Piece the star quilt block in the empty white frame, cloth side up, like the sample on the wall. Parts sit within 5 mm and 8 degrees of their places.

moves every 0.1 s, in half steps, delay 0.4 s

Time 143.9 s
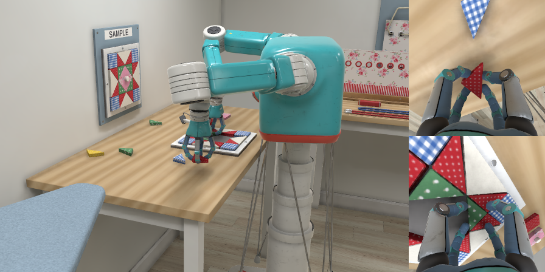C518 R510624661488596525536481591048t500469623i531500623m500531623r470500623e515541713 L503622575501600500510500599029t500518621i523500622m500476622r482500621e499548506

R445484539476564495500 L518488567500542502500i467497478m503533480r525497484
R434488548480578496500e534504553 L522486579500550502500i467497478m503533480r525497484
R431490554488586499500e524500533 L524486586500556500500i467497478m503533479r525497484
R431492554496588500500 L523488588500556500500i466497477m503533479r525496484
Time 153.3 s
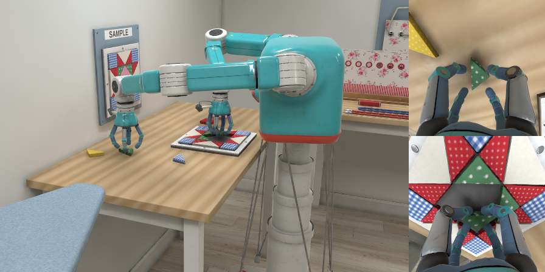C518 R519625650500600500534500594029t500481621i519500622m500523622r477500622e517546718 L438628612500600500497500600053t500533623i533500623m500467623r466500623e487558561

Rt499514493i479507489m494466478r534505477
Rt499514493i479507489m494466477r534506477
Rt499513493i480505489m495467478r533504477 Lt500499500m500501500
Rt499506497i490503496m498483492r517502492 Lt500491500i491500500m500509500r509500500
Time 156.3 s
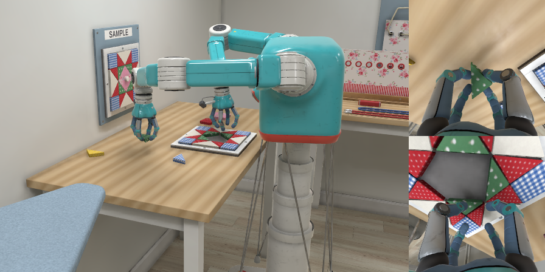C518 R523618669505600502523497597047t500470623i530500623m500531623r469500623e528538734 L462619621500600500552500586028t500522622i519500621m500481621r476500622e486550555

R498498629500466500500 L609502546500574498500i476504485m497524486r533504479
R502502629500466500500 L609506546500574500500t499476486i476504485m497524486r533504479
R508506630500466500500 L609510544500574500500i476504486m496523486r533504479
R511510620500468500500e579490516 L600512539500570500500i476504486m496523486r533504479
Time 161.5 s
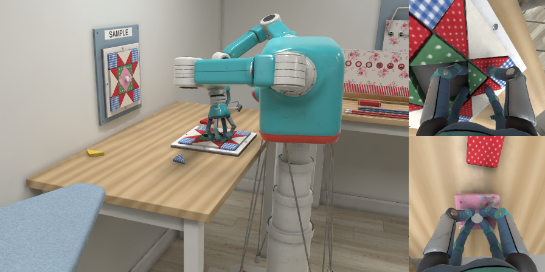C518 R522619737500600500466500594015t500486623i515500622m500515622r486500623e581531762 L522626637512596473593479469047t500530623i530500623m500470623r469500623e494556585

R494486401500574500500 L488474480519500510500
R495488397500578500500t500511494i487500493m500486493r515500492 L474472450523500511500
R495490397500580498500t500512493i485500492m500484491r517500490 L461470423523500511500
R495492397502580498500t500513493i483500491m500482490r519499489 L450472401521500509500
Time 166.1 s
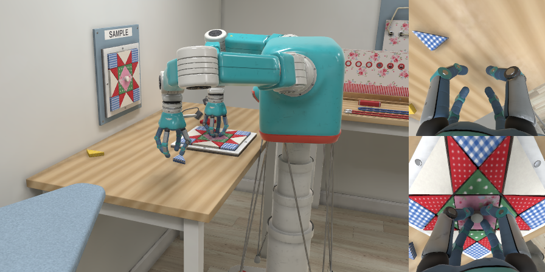C518 R515625649500600500594500466027t500480623i520500623m500521623r480500623e517546717 L482613566500600500594500466047t500530623i530500623m500470623r469500623e504538500

Rt500504501i508500500r503500501
Rt500507502i506500500m500501500
Rr506500501
hold
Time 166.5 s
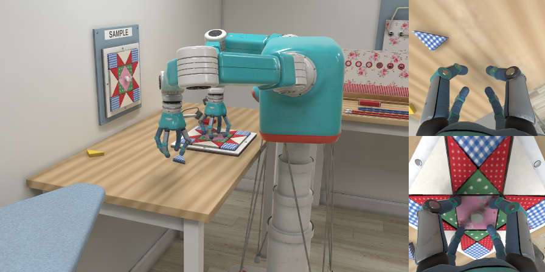C518 R515625649500600500594500466070t500455622i539500623m500538623r454500622e517546717 L482613565500600500594500466047t500530623i530500623m500470623r469500623e504538500

Ri498500500
Rt500504500i494500500m500495500r505500500
R502498500t500508498i487500498m500488498r511500498
Rt500510498i485500498m500486497r514500497
Rt500504499i490500499m500493499r508500499
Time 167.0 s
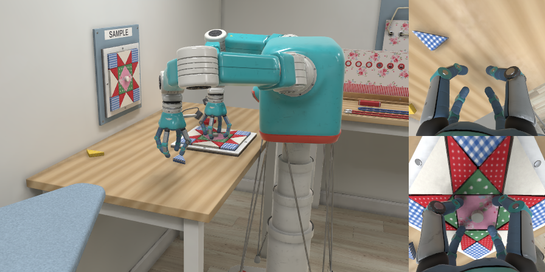C518 R515625649500600500594500466065t500461623i544500623m500539623r460500623e517546717 L482613565500600500594500466047t500530623i530500623m500470623r469500623e504538500

Rt500493502i506500502m500509502r492500502
R502496498t500492501i509500502
R502494498
R500488500t500497500
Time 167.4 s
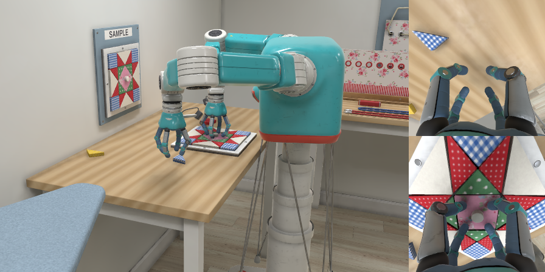C518 R515625649500600500594500466045t500469622i530500621m500528621r471500621e517546717 L482613566500600500594500466047t500530623i530500623m500470623r469500623e504538500

R500482502
R499474508
R498468518
R494466546
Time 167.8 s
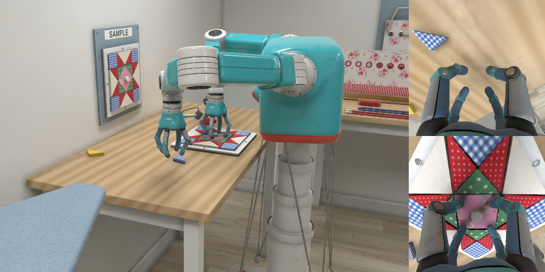C518 R515624649500600500594500466063t500461623i538500623m500538623r461500623e517545717 L482613565500600500594500466047t500530623i530500623m500470623r469500623e504538500

R489468575
R483472601
R480478612e572474588
R479484618e579478580
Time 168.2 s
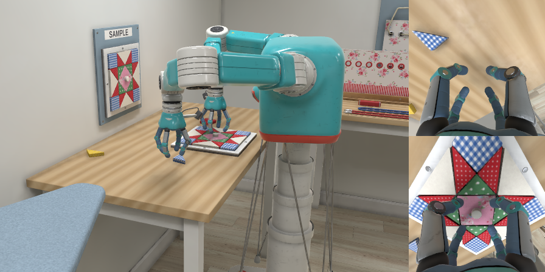C518 R514618654500600500594500466064t500461623i539500623m500539623r461500623e520541723 L482613565500600500594500466047t500530623i530500623m500470623r469500623e504538500

R479490616e578484568
R483496605
R485500587
R491500555
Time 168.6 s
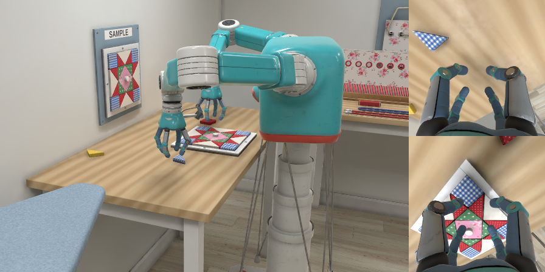C518 R510613678500600500594500466064t500461623i539500623m500539623r461500623e535535742 L482613566500600500594500466047t500530623i530500623m500470623r469500623e504538500

R495500528
R497498510
hold
hold
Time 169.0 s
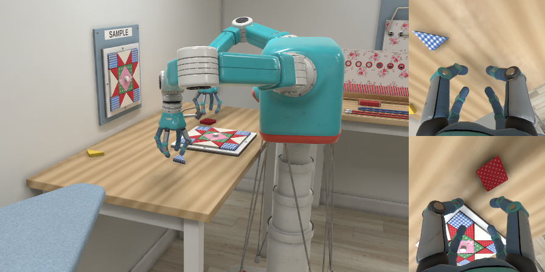C518 R507613698500600500594500466064t500461623i539500623m500539623r461500623e548534751 L482613566500600500594500466047t500530623i530500623m500470623r469500623e504538500

hold
hold
hold
hold
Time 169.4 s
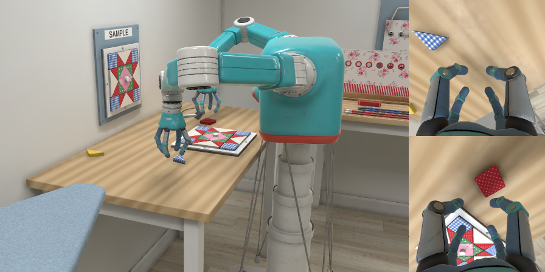C518 R506613699500600500594500466064t500461623i539500623m500539623r461500623e549534752 L482613566500600500594500466047t500530623i530500623m500470623r469500623e504538500

hold
hold
hold
hold
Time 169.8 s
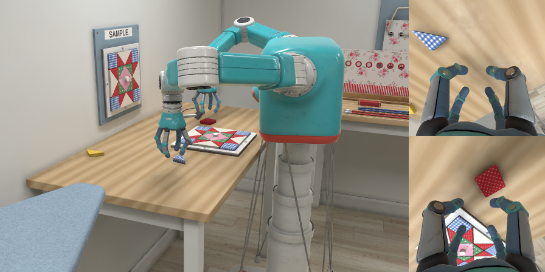C518 R506613699500600500594500466064t500461623i539500623m500539623r461500623e549534752 L482613566500600500594500466047t500530623i530500623m500470623r469500623e504538500

hold
hold
hold
hold
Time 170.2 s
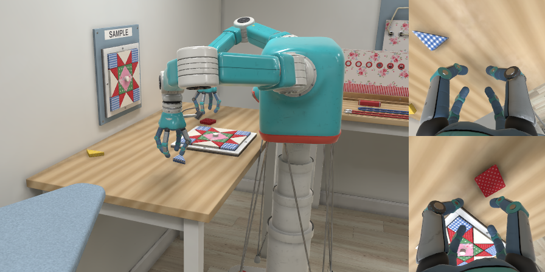C518 R506613699500600500594500466064t500461623i539500623m500539623r461500623e549534752 L482613566500600500594500466047t500530623i530500623m500470623r469500623e504538500

done
